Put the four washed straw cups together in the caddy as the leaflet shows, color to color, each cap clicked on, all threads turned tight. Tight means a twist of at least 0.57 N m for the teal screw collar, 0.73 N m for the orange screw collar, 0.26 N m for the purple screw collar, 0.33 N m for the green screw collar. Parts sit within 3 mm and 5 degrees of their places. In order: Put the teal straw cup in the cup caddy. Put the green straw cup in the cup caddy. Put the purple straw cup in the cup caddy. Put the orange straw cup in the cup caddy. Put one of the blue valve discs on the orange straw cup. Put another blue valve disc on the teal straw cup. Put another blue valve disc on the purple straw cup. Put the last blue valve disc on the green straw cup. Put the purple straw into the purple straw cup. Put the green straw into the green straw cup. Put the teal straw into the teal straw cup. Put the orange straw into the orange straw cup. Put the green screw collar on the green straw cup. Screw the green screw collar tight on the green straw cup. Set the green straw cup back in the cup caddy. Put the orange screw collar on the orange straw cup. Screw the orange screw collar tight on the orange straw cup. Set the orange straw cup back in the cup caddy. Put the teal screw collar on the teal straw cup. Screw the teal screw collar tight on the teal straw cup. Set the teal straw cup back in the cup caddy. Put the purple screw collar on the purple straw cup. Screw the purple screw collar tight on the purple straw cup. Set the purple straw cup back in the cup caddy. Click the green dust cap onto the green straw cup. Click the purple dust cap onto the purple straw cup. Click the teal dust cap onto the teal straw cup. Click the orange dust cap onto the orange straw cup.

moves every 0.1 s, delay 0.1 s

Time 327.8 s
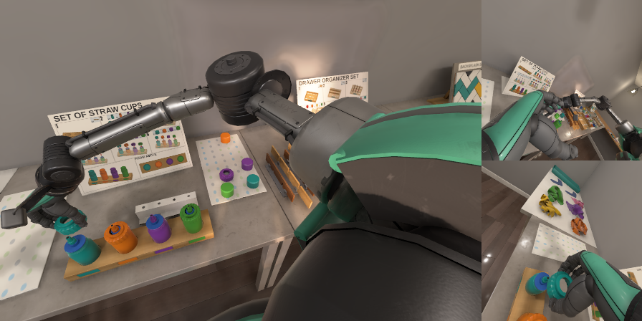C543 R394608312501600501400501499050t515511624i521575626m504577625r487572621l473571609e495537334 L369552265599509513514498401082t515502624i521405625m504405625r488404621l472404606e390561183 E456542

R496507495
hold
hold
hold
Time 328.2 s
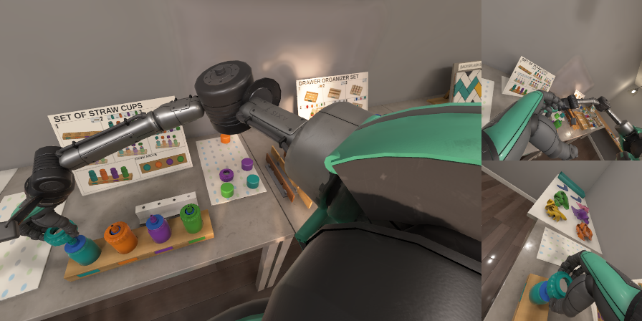C543 R392611309500600500400500496050t515511624i521575626m504577625r487572621l473571609e494539333 L369552265599509513514498401082t515502624i521405625m504405625r488404621l472404606e389561183 E456542

hold
hold
Rt501523496
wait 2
R500504500499500497500
R499509500498500495500
R498514500496500494500
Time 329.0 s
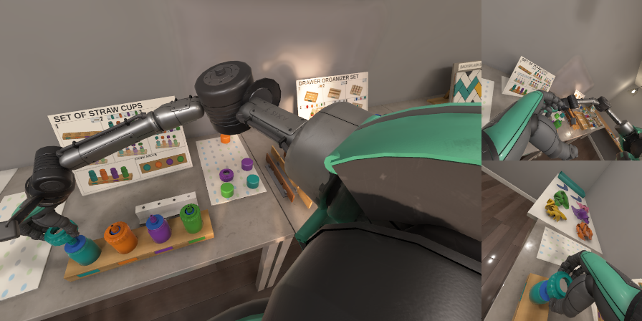C543 R392612309503600499400503496050t515511624i521575626m504577625r487572621l473571609e493540332 L369552265599509513514498401082t515502624i521405625m504405625r488404621l472404606e389561183 E456542

R497517502494500493500
R498518502493500493500
R498516503494500495500
R499512502496500497500
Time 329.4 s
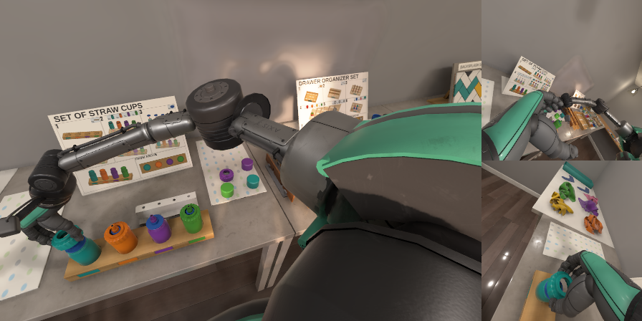C543 R391619310513599490401513495050t515511624i521575626m504577625r487572621l473571609e489547328 L369553265599509513514498401082t515502624i521405625m504405625r488404621l472404606e390561183 E456542

R500508500
R501504499t502523497
R502502498
R503501498
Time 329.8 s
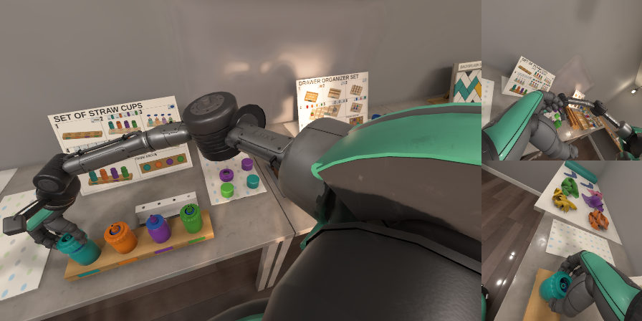C543 R391622310515598488401514494050t515511624i521575626m504577625r487572621l473571609e489549328 L369552265599509513514498401082t515502624i521405625m504405625r488404621l472404606e389561183 E456542

R503500498
R502500499502500502500
R501501499504500503500e502493503
R501501498505500504500
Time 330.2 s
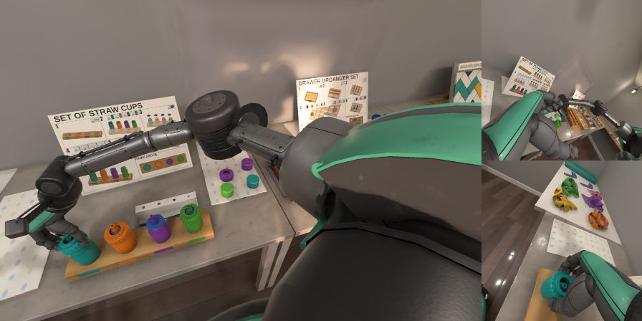C543 R392623309514598489401513495050t516511624i521575626m504577625r487572621l473571609e489548328 L369552265599509513514498401082t515502624i521405625m504405625r488404621l472404606e389561183 E456542

R501501498505500505500
R502502499505500506500
R502502499506500506500
R501503499505500505500
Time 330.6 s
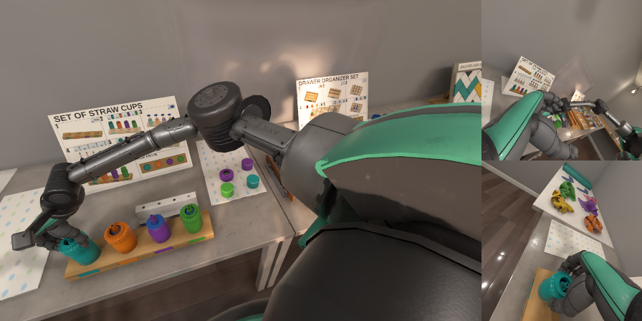C543 R392624309506600496400506496050t516511624i521575626m504577625r487572621l473571609e491546330 L369552265599509513514498401082t515502624i521405625m504405625r488404621l472404606e389561183 E456542

R500503499
hold
R501502500500500500500
hold
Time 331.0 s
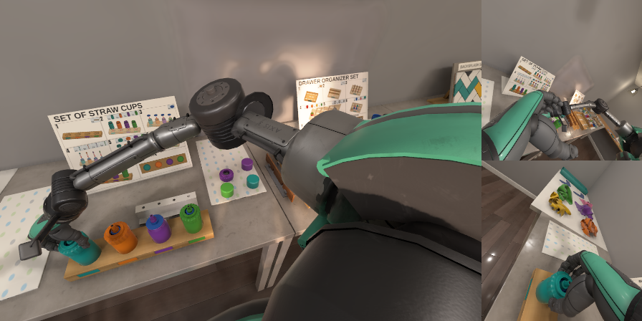C543 R392624309501600501400501496050t516511624i521575626m504577625r487572621l473571609e491545331 L369552265599509513514498401082t515502624i521405625m504405625r488404621l472404606e389561183 E456542

hold
R500502500
hold
hold
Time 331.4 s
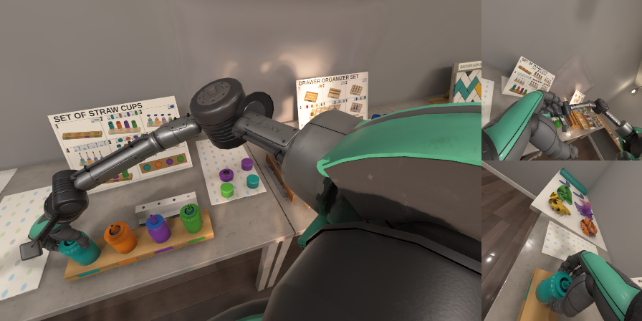C543 R392624309501600501400501496050t516511624i521575626m504577625r487571621l473571609e491545331 L369552265599509513514498401082t515502624i521405625m504405625r488404621l472404606e389561183 E456542

hold
R501503500
R500503500500502499500
R500503500500512499500
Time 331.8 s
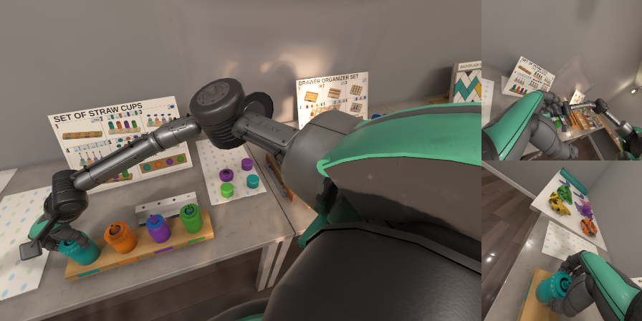C543 R392624309501600501400501496050t516511624i521575626m504577625r487571621l473571609e491545331 L369552265599509513514498401082t515502624i521405625m504405625r488404621l472404606e389561183 E456542

R499504501500523499500
R498504501500533499500e489500491
R498504501500540499500e484503486
R498504502500544499500e481507481
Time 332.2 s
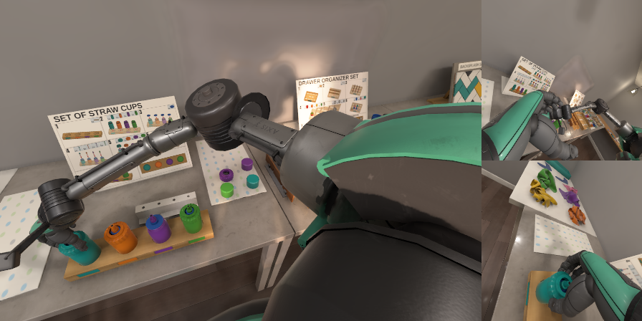C543 R391624309502600500406501534050t515511624i521574625m504577625r487571621l473571609e487545328 L369552265599509513514498401082t515502624i521405625m504405625r488404621l472404606e389561183 E456542

R498504502500544499500e480509477
R499504502500544499500e479514473
R500503502500543499500e481525470
R500503502500538499500e486531469
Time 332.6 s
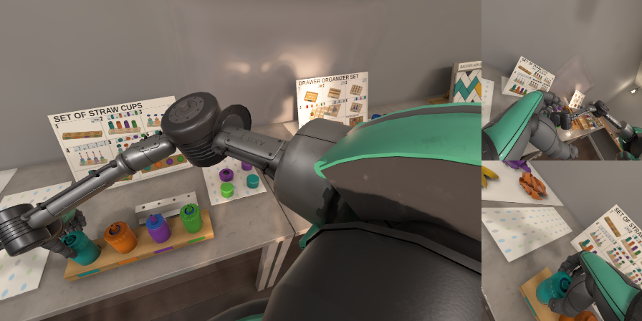C543 R390624310501600499445501584050t515511624i521574625m504577625r487571621l473571609e479551317 L369552265599509513514498401082t515502624i521405625m504405625r488404621l472404606e389561183 E456542

R501503502500530499500e489528471
R502499501500517498500
R502493500500507499500e499505495
R501485500
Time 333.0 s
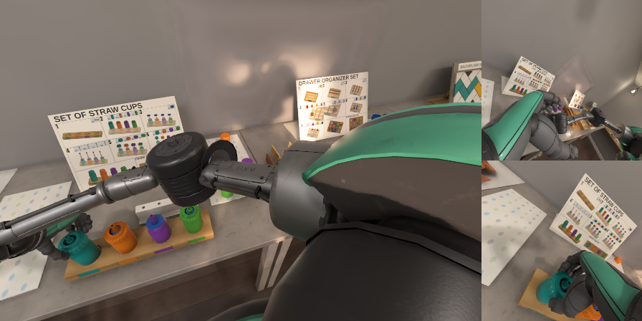C543 R390624311501600499477501597050t515511624i521575626m504577625r487571621l473571609e476558310 L369552265599509513514498401082t515502624i521405625m504405625r488404621l472404606e389561183 E456542

R501480500
R501480500
R501485499
R500492500
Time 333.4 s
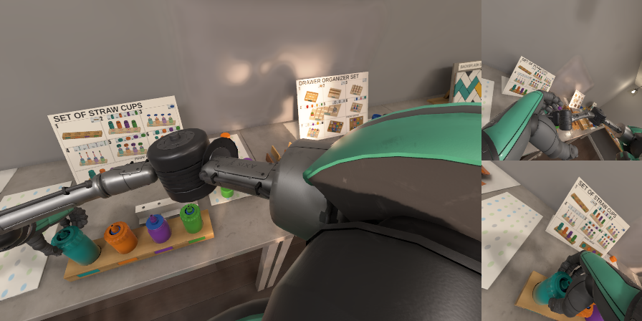C543 R391617311501600499479501598050t516511624i521575626m504577625r487571621l473571609e477556311 L369552265599509513514498401082t515502624i521405625m504405625r488404621l472404606e389561183 E456542

R500497500
hold
Rt500523496i499487497r501499500
hold
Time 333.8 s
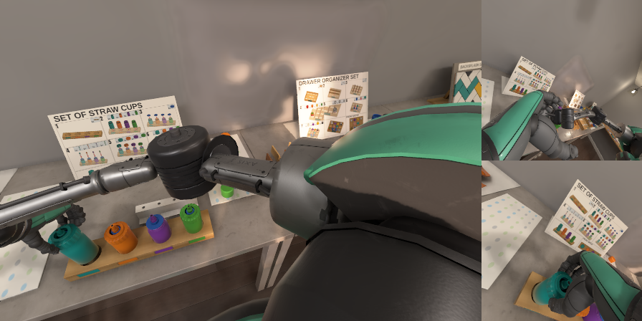C543 R391615311501600499479501598050t515511624i521575626m504577625r487571621l473571609e477555312 L369552265599509513514498401082t515502624i521405625m504405625r488404621l472404606e390561183 E456542

hold
hold
Re499494501
Re496482502
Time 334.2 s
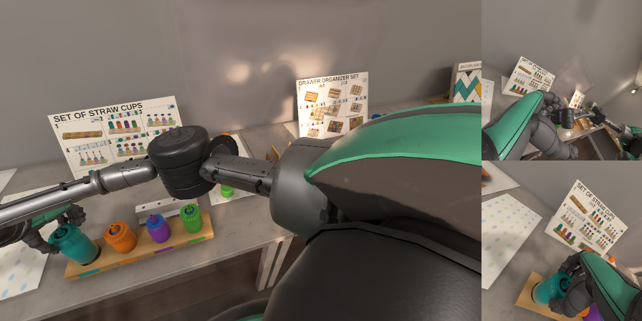C543 R391615311501600499479501598050t515511624i521575625m504577625r488572621l473571609e477555312 L369552265599509513514498401082t515502624i521405625m504405625r488404621l472404606e389561183 E456542

R500499499e494476501
Re494475499
Re494474497
Re494474495
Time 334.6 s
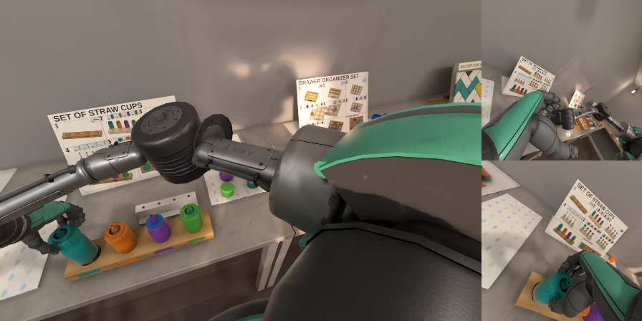C543 R391615311501600499479501598050t515511624i521574625m504577625r488572621l473571609e475546312 L369552265599509513514498401082t515502624i521405625m504405625r488404621l472404606e389561183 E456542

Re493475492
Re494477491
R500499501
hold
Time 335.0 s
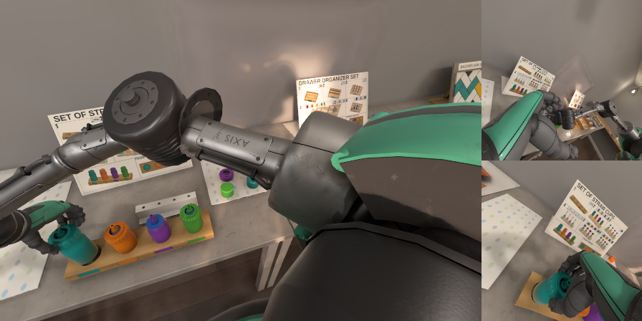C543 R391615311501600499479501598050t515511624i521574625m504577625r488572621l473571609e472535309 L369552265599509513514498401082t515502624i521405625m504405625r488404621l472404606e389561183 E456542

hold
R505495496499499499500
R510491491499498499500e507496511 L501500501t500501500i500499500m500499500r500499500l500499499
R517487484500497500500e512497518 L505500505
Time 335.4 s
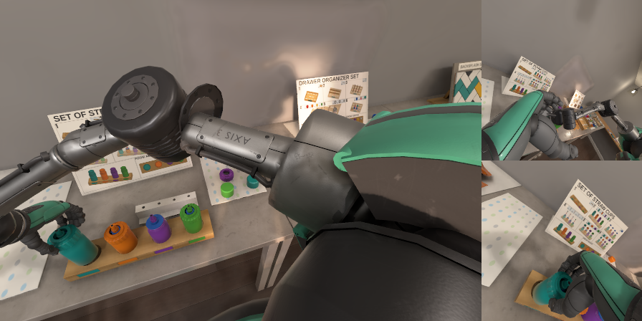C543 R393613309502600498478502597050t515511624i521574625m504577625r488572621l473571609e474534311 L369552265599509513514498401082t515502624i521405625m504405625r488404621l472404607e390561183 E456542

R525484477500494500500e515500523 L511502511i500499500
R533477478500490500500e523494530 L518504519
R538472483500485500500e526484531 L524505526500500499500
R539469490500483500500e532476530 L530506532
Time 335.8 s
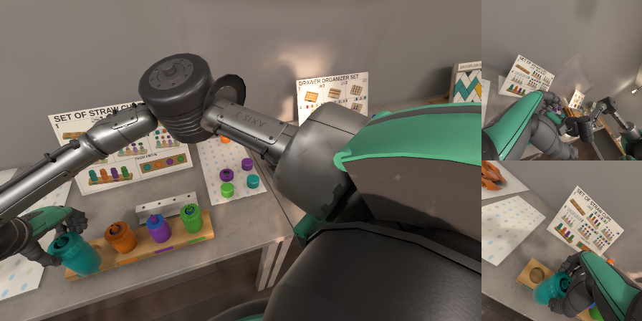C543 R404605301501600499467502594050t515511624i521574625m504577625r488572621l473571609e479533320 L375554271599509513513498401084t515503624i521404625m504404625r488403622l473406607e390563183 E456542

R540471496499482500500e536478530 L533509537500500499500
R536468502499481500500e540475528 L534505539501499499500
R536474505499480499500e543480525 L536511539500499498500
R532471508500481500500 L535506539501500499500
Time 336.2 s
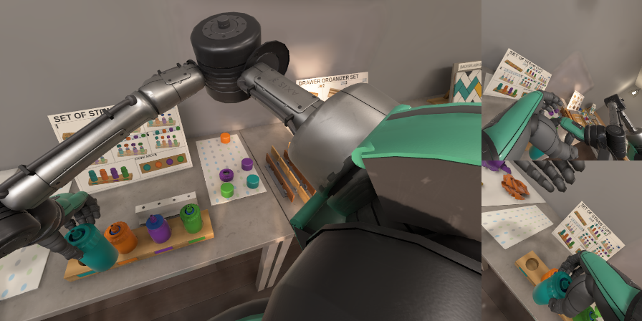C543 R420593299501600499442501582050t515511624i521574625m504577625r488572621l473571609e494523332 L389557287599507513513498401084t515503624i521404625m504404625r488403622l473406607e391567188 E456542

R532473510500481500500 L535508539501500499500
R530472513499481500500 L534507539501499498500
R529472515499481500500 L535508538
R528473518500481500500 L535507538500499499500e506507524
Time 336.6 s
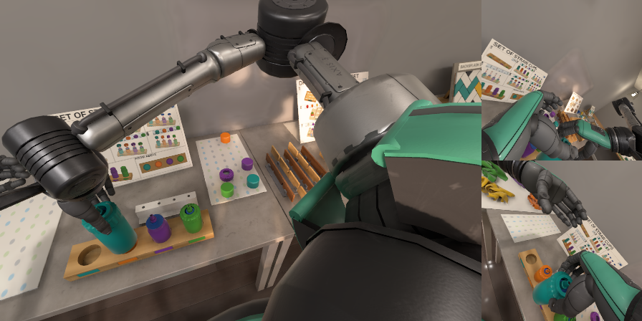C543 R435579305501600499419501559050t515511624i521574625m504577625r488572621l473571609e523516343 L406561306599504513513499401084t515503624i521404625m504404625r488403622l473406607e395574200 E456542

R527474519500481500500 L535508539e507505527
R525474521500481500500 L534508539501500499500e509506529
R524474524500482500500 L534508538501500498500
R522475528500482500500 L534509538
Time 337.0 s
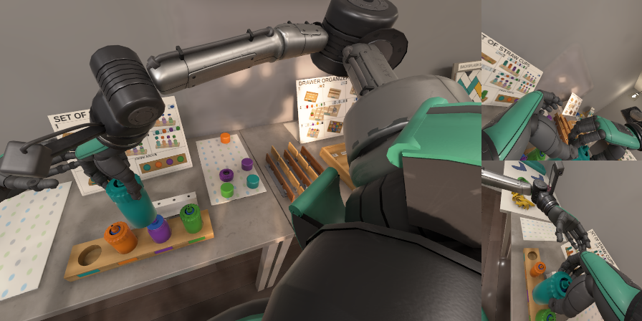C543 R445570313500600499407501537050t515511624i521574625m504577625r488572621l473571609e541517344 L420564321599503513513500401084t515503624i521404625m504404625r488403622l473406607e397576209 E456542

R520475531500481500500 L533508538500499499500
R516475537500481500500 L530507534
R512477542500482500500 L526506529500499499500
R504482542500486500500e507501498 L518504521
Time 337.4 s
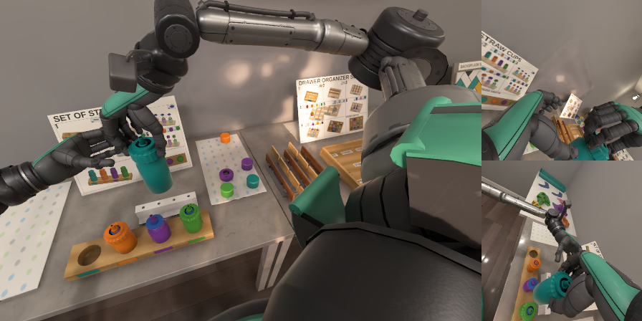C543 R453558327500600499401500510050t515511624i521574625m504577625r488572621l473571609e559522342 L434568337599501513513500401084t515503624i521404625m504404625r488403622l473406607e403579223 E456542

R497488539500490500500 L512503514
R493493529501494500500 L505501506
R493498518 L501500501
R495499508
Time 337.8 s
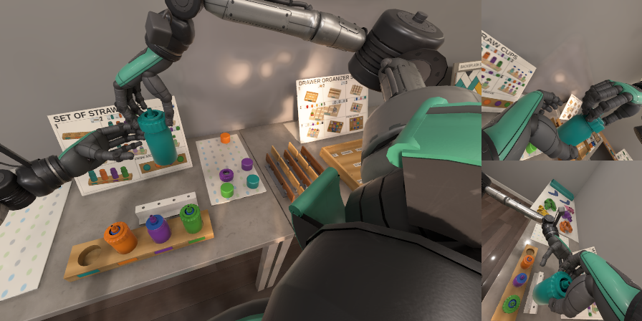C543 R452554343500600499400500497050t515511624i521574625m504577625r488572621l473571609e558522342 L438569342599500514514499401084t515503624i521404625m504404625r488403622l473406607e407579229 E456542

R499499502500500500500 L500500499501500500500
hold
hold
R500500500
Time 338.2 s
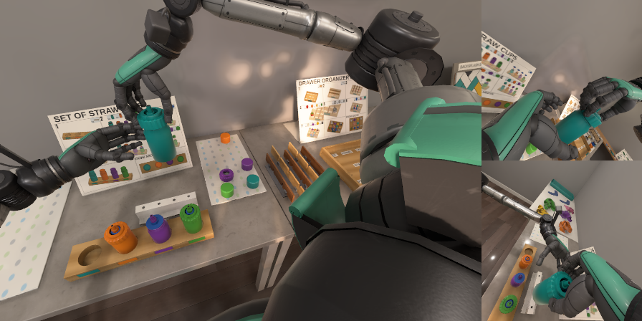C543 R452554344500600499400500497050t515511624i521574625m504577625r488572621l473571609e558522342 L438569342599500514514500401084t515503624i521404625m504404625r488403622l473406607e407579229 E456542

hold
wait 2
L507500503499500502500e497496502
L515500507499500504500e498494505
L526501509499500504500
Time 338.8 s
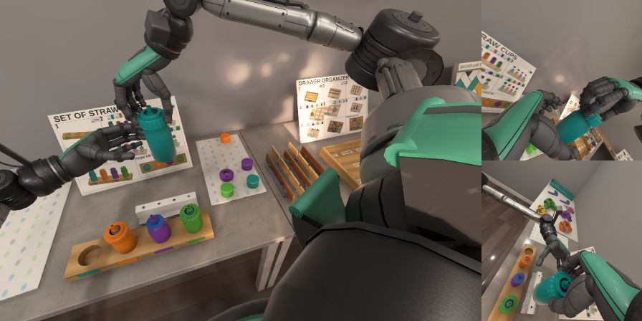C543 R452554344500600499400500497050t515511624i521574625m504577625r488572621l473571609e558522342 L439569343599501513513500401084t515503624i521404625m504404625r488403622l473406607e407579229 E456542

L535501509
L537502507
L534501504t500495500i500504500m500503500r500503500l500504502
L526501503t500493500i500506500m500506500r500505500
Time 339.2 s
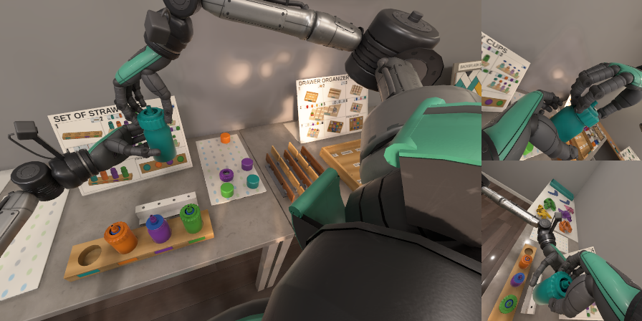C543 R452554344500600499400500497050t515511624i521574625m504577625r488572621l473571609e558522342 L455570347599505513513499401083t515503624i521404625m504404625r488403621l473406607e410579233 E456542

Rt501524497i500487497r499498500 L518501502r500505500
L510500501t500495500i500505500m500505500r500505500
Lt500494500m500501500r500504500
Lt501487500i500506500m500503500r500503500
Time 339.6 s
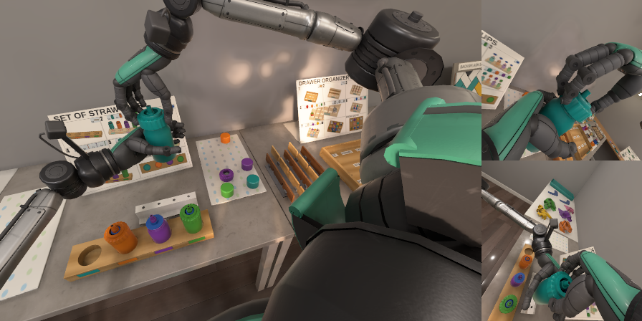C543 R452554344500600499400500497050t515511624i521574625m504577625r487571622l473571609e558522342 L462570348599505513513499401069t515495624i521411625m504411625r488410621l473410609e412580233 E456542

Lt500497500i500504500m500505500r500504500l500503500
Lt500495500i500506500r500505500l500505500
Lt500496500i500506500m500505500r500505500l500505500
Lt500496500m500505500r500505500l500505500
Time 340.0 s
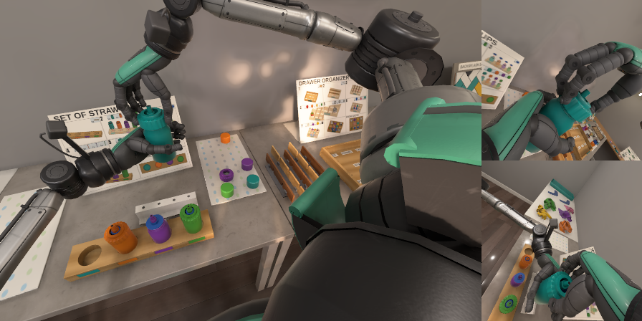C543 R452554344500600499400500497050t515511624i521574625m504577625r487571622l473571609e558522342 L461570348599505513513499401056t515488624i521417625m504415625r488415621l473415609e412580233 E456542

Lt500497500i500505500m500505500r500505500l500505500
Lt500497500i500505500m500505500r500505500l500505500
Lt500497500i500505500m500505500r500505500l500505500
Lt500497500i500505500m500505500r500505500l500505500
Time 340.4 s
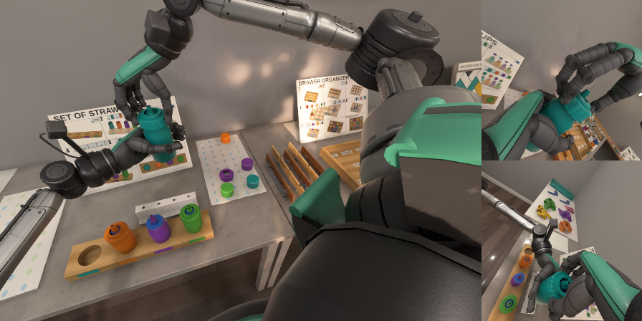C543 R452554344500600499400500497050t515511624i521574625m504577625r487571622l473571609e558522342 L461570348599505513513499401047t515484624i521423625m504421625r488420621l473420609e412580233 E456542

Lt500497500i500505500m500504500r500505500l500505500
Lt500502500i500505500m500504500r500505500l500505500
Li500505500m500504500r500505500l500505500
Li500505500m500504500r500505500l500505500
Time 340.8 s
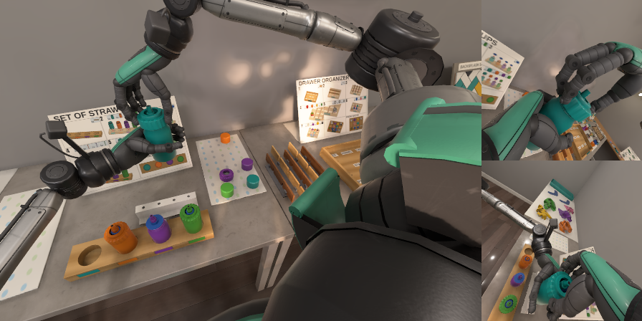C543 R452554344500600499400500497050t515511624i521574625m504577625r487571622l473571609e558522342 L461570348599505513514499401039t515482624i521429625m504426625r488426622l473426609e412580233 E456542

Li500505500m500504500r500505500l500505500
Li500505500m500504500r500505500l500505500
Li500505500m500504500r500505500l500505500
Li500505500m500504500r500505500l500502500
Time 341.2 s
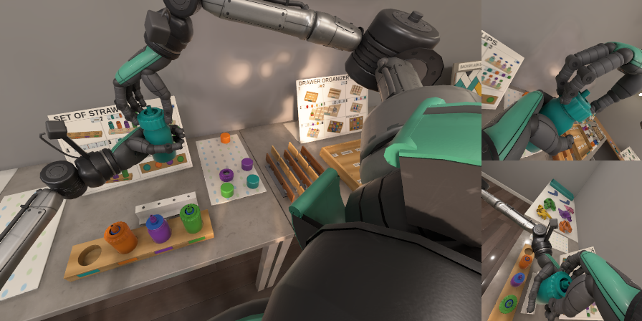C543 R452554344500600499400500497050t515511624i521574625m504577625r487571622l473571609e558522342 L461570348599505513514499401036t515484624i521436625m504431625r488433622l472432609e412580233 E456542

Rr501497499 Li500503500m500504500r500505500l500499500
Li500499500m500504500r500505500
Lm500504500r500505500
Lm500504500r500505500
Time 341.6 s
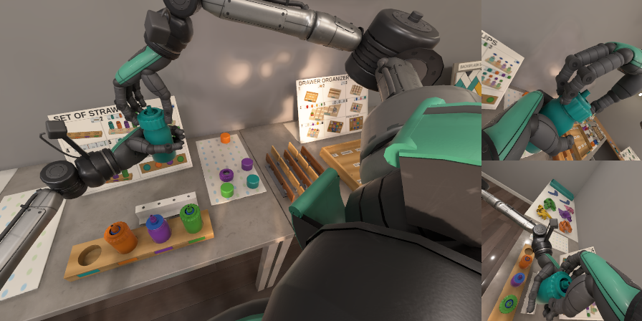C543 R452554344500600499400500497050t515511624i521574625m504577625r487570621l473571609e558522342 L461570348599505513513499401032t515485624i521438626m504437625r488440622l472433609e412580233 E456542

Lm500504500r500505500
Lm500504500r500505500
Lm500504500r500505500
Lm500504500r500504500
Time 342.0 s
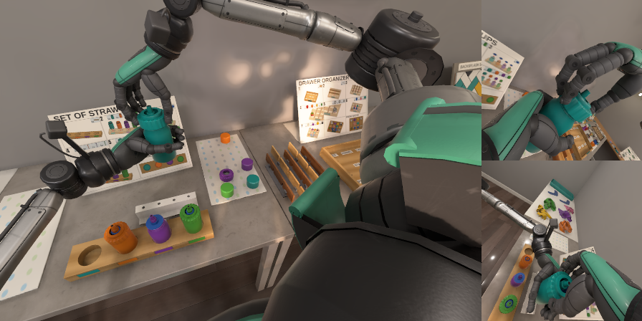C543 R452554344500600499400500497050t515511624i521574625m504577625r487570621l473571609e558522342 L461570348599505513513499401030t515485624i521437625m504441625r488445622l472433609e412580233 E456542

Lm500505500
Lm500505500r499500500
Lm500505500
Lt501483498i500507498m500501499r500498500l500501500
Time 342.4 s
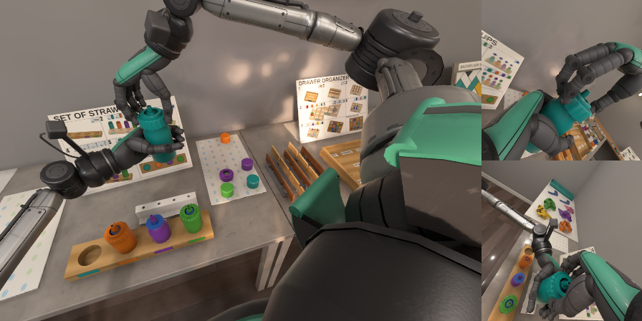C543 R452554344500600499400500497050t515511624i521574625m504577625r487570621l473571609e558522342 L461570348599505513514500401027t515485624i521437625m504447625r487448622l472433609e412580233 E456542

Lt502470493i499514495m500503497
Lt503462488i499518493m500505495r501501499l501502500
Lt502470491m500505497r501506497l501504499
Lt502475493i499512496r501508496
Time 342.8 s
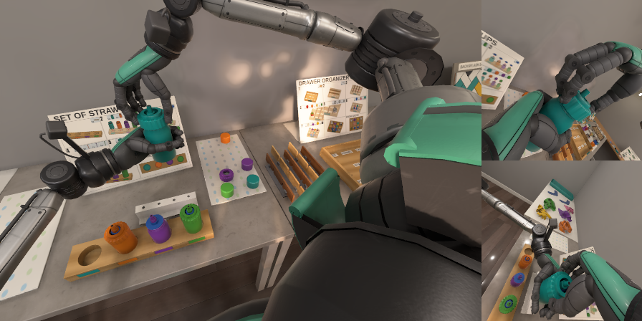C543 R452554344500600499400500497050t515511624i521574625m504577625r487570621l473571609e558522342 L462570348599505514514500401009t516472621i521443623m504452621r488446622l472432609e412580233 E456542

hold
Lt501474492r501504498l501503500
Lr500502499
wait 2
Rt501519498i500490498m500493499r500499500
Rt500516499i500491499m500494499
R500500499500508500500t500514499i500492499 L499500500499500500500
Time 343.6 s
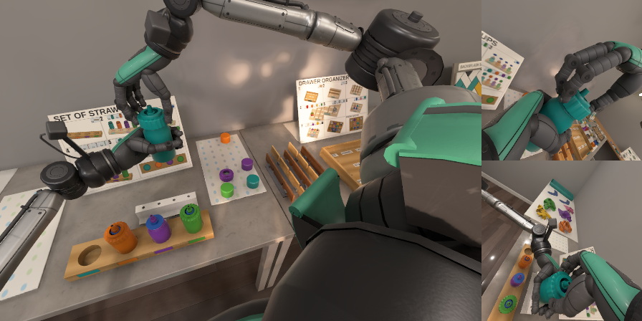C543 R452554344500600499400500497050t515511624i521574625m504577625r487571621l473571609e558522342 L462570348599505514514500401010t516474622i520443623m504454621r488450619l472434609e412580233 E456542

R499500499500522499500t500513499i499493499m501494499 L499500500499498500500i500510497m500501499r501501500l501504500
R498499500500536499500t502512499i499494499m501495499 L499499501500496500500
R498499500501547499500r500499500e492485499 L499499501500495500500
R498500500501553499500 L499499501499494500500
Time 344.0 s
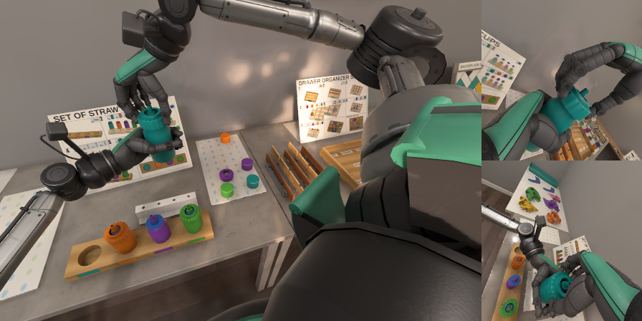C543 R451554344500600499406501535051t514510624i521575625m504577626r487571622l473571609e557519342 L461570348598505518518500402009t516474622i520443623m504454620r488449620l472435609e411581232 E456542

R497500501501555500500t503512499m500494499 L499499501499494500500i500511497l502505499
R497500502500556500500e460475500 L499499501500494500500e493495495
R499500503500556499500t504514499i500492499r501498499 L499500502500494500500
R500499503501552499500t502508500i500496499m500496499r500499500 L499499502499495500500
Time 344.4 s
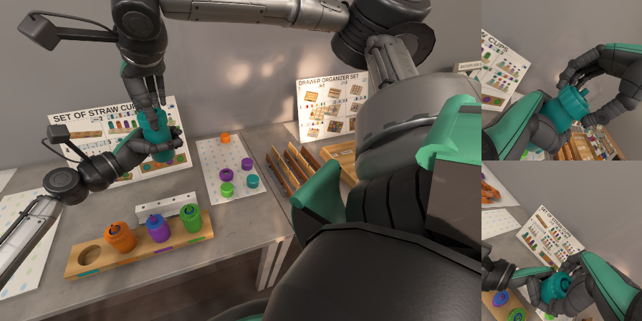C543 R450554346499600498462501592051t514511624i521575625m504578626r487572622l473571609e542510342 L461570349596505527527500404010t516474622i520443623m504454620r488449620l472435609e408580229 E456542

R500500501501545499500t499501500i500499500m500499500r499500500e459485494 L500499501499496500500
R500500500501533499500t499499500i500501500m500501500r500501500l500501500e470485492 L501499500500497500500
R501500500501516499500t500498500i500501500m500502500r500502500l500502500
R501500500t501498500i500502500m500502500r500503500l500503500
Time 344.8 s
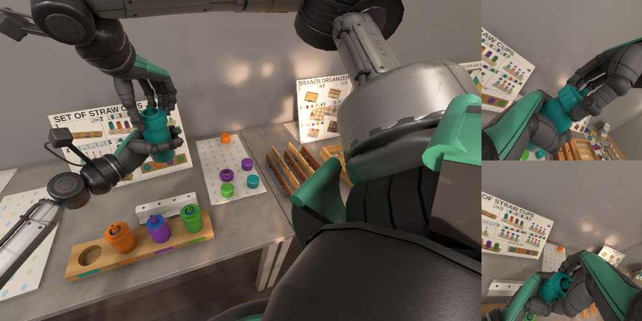C543 R450554346499600499516501599053t513510624i521576625m504579626r486573622l473571609e530505340 L461570349594505532533500405010t516474622i521443623m504454620r488449620l472436609e407579228 E456542

Rt500497500i500503500m500502500r500503500l500504500 L501499500499500500500
Rt500494500i500510500m500508500r500511500l500512500
Rt501497500m500507500r501513500l501513500 L500500500t500474492i500510497m500501499l503504499
Rt501500500
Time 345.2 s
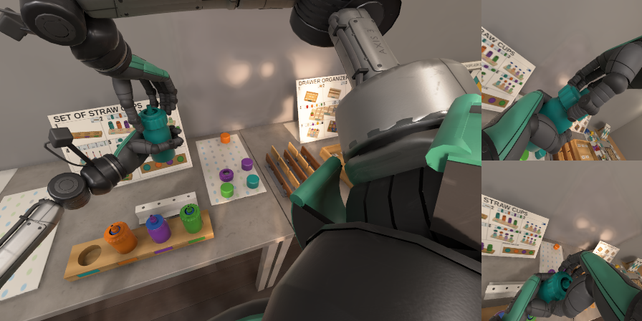C543 R450554347500600500519500598061t514506624i522580626m504583626r487578622l472577609e529505339 L461570349594505533533499406010t516474622i521442623m504454620r488449620l472436609e406578228 E456542

hold
Rl500501500 Ll501502500
R501500498499500500500
R501500497497499500500l499501500
